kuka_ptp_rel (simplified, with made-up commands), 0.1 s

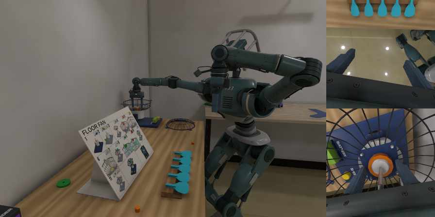R joints 104 62 -107 41 -82 92 102, 477 -627 148, -1 0 -100, 82 -57 0, 66. L joints 150 56 -123 105 -56 101 -2, 380 291 330, 0 -1 -100, -71 -71 0, 110. Torso joints 299. Base. Camera 879 935 507, -37 -90 -23, -93 38 0

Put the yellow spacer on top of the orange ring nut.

R: PTP_REL {A1 2.20, A2 -1.06, A3 0.42, A4 -1.83, A5 -0.74, A6 2.54, A7 -0.83}
L: PTP_REL {A1 -0.03, A2 -0.05, A3 0.00, A4 -0.03, A5 0.01, A6 -0.02, A7 0.01}
